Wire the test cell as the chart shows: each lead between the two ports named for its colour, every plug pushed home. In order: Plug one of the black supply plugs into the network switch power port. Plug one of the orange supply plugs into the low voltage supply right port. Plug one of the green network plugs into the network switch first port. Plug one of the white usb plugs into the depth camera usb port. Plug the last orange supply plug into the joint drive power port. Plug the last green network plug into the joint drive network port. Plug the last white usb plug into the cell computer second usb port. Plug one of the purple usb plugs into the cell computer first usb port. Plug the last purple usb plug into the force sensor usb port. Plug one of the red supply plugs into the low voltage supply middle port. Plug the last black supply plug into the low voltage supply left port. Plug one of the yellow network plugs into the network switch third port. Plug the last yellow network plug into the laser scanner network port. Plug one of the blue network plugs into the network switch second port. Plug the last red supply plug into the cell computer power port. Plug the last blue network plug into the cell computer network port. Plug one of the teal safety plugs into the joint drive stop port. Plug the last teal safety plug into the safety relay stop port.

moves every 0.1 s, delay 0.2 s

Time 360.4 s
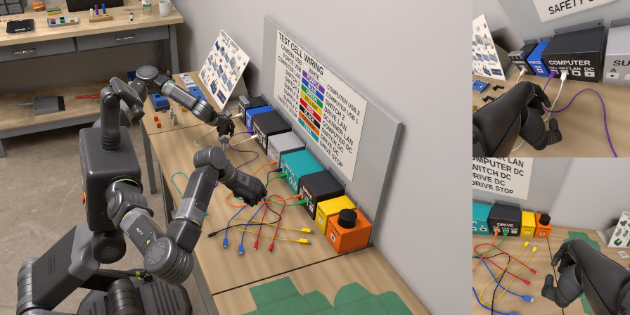C536 R512730519505597526599500483008t518530607i518564608m507543574r490541566l478539560e460713441 L494771659521597488450500413013t517473606i517433608m506456574r490460566l478461560e407714690

L497501483501520501500e493502503
L497502483501520501500e495503502
L497502483500520501500e496501501
L497501482501520501500
L497501482501520501500
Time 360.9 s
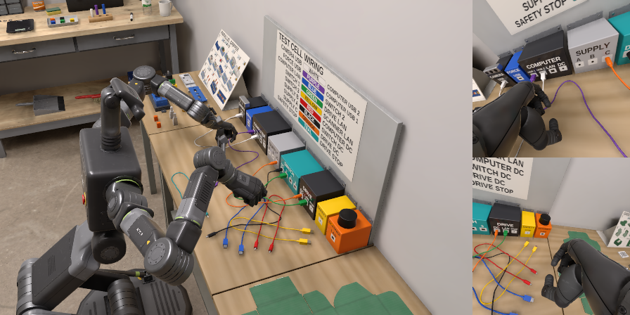C536 R512730519505597526599500483008t518530607i518564608m507543574r490541566l478539560e460712441 L493772651514598484423500436013t517473606i517433608m506456574r490460566l478461560e405715691

L497501482501521500500
L497502483501521500500
L497501483501520500500
L497501483501520501500
L497501482501520501500
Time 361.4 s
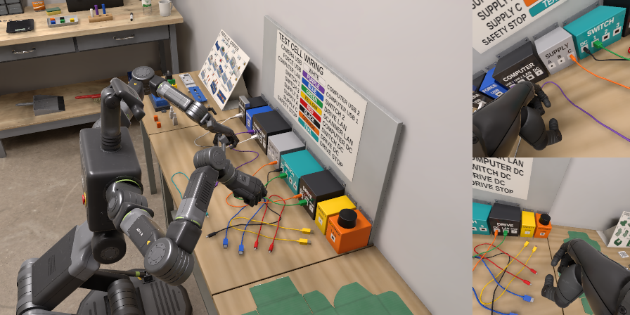C536 R512730519505597526599500483008t518530607i518564608m507543574r490541566l478539560e460713441 L492773642507598483406501466013t517473606i517433608m506456574r490460566l478461560e404716692

L497501482501520500500e504498498
L497501482501520500500e503497499
L497501482502520500500e506499498
L497501482502520499500e506499498
L497501482501520499500
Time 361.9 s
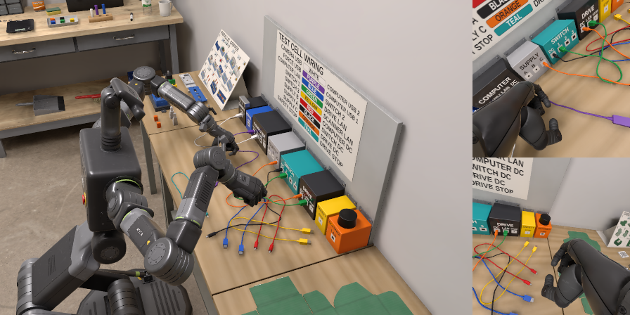C536 R512730519505597526599500483008t518530607i518564608m507543574r490541566l478539560e460713441 L490774633500599484400500500013t517473606i517433608m506456574r490460566l478461560e406715691

L497501483501520500500
L497502482501520500500
L496502482501520499500
L496501482501520499500
L496501482502520499500
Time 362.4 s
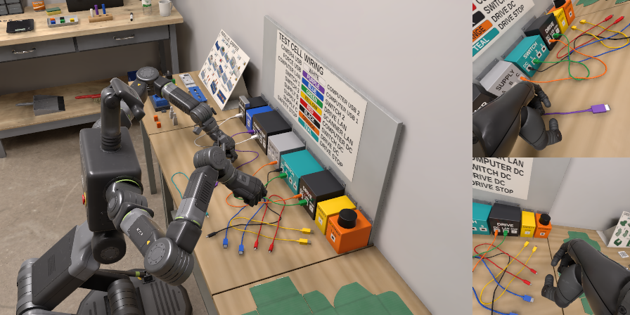C536 R512730519505597526599500483008t518530607i518564608m507543574r490541566l478539560e460713441 L489776624495599487406500534013t517473606i517433608m506456574r490460566l478461560e410716689

L497501483502520499500
L497501486501516499500
L498500490500511499500e508501496
L498500495500506500500
hold
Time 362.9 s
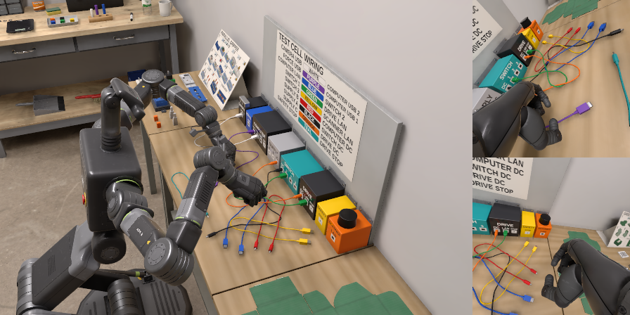C536 R512730519505597526599500483008t518530607i518564608m507543574r490541566l478539560e460713441 L488777616494599492421500561013t517473606i517433608m506456574r490460566l478461560e415718687

hold
hold
L496503497500499500500
L492509494500498500500
L487516488500497500500
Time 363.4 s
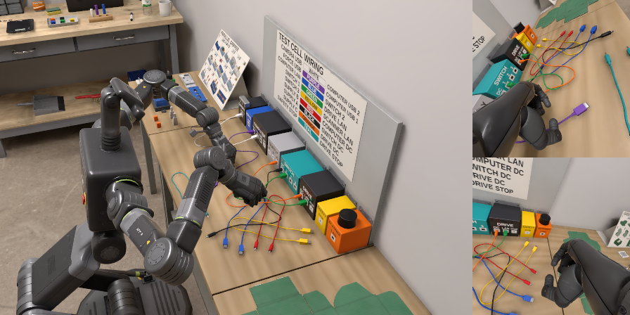C536 R512730519505597526599500483008t518530607i518564608m507543574r490541566l478539560e460713441 L488777615493599492423500564013t517473606i517433608m506456574r490460566l478461560e416718687

L485520485500496500500
L485521485500496499500
L487520488500496499500
L491517492
L495514496e505504497
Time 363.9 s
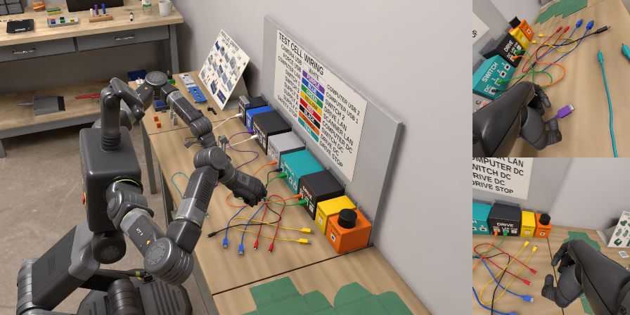C536 R512730518505597526599500483008t518530607i518564608m507543574r490541566l478539560e460713441 L482787609494599492419500559013t517473606i517433608m506456574r490460566l478461560e417720687

L497510498
L498506499
L499504500
hold
Lt500497500i500503500
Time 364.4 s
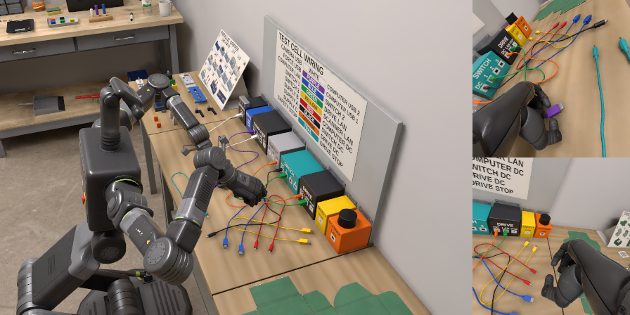C536 R512730519505597526599500483008t518530607i518564608m507543574r490541566l478539560e460712441 L481791607495599492419501558013t517473606i517433608m506456574r490460566l478461560e419721686

Lt500495500i500505500
hold
Li501505500
Li501505500
Lt500498500
Lt500502500i499500500
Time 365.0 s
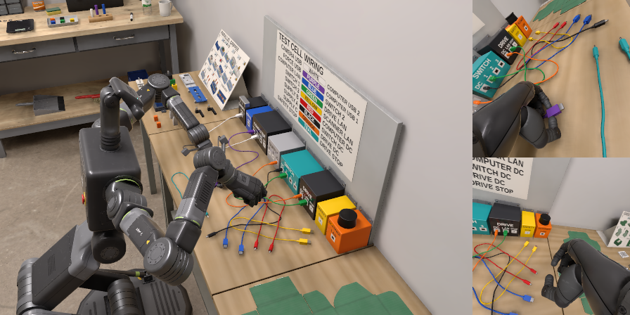C536 R512730518505597526599500483008t518530607i518564608m507543574r490541566l478539560e460712441 L481791607495599492419501558006t518469606i518439607m506456574r490460566l478461560e419722686

L498501501t501493497i501507496m500500499r500500499l500500499
Lt502485492i503514491m500500497r500500497l501500497
Lt503479489i504519488
Lm500500497r500500497l501499497
L499499501t502479488i504521487m500500497r500500497l501499497
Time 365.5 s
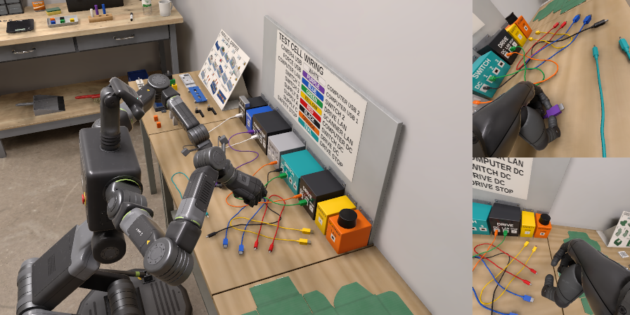C536 R512730518505597526599500483008t518530607i518564608m507543574r490541566l478539560e460712441 L481792607495599492419501558004t518467606i518440607m507456572r490460563l479461557e419722686

L499497501m500500497
L499492500t502479487i504521486m500500497r500500497l500500498
L498486500m500500497l500500498
L499478500m500500497r500499497l500500498
L499473501
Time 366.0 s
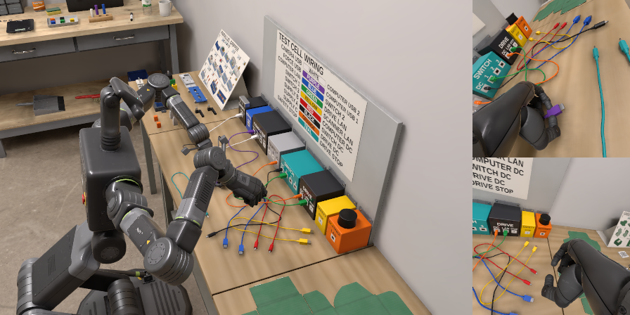C536 R512730519505597526599500483008t518530607i518564608m507543574r490541566l478539560e460712441 L481789607494599492419500558004t518467606i519441608m507456567r490460559l479460554e418720686

L499475501m500500497l500499498
L499482500r499499498
L499490500
hold
Lm500499499r500499499l500499500
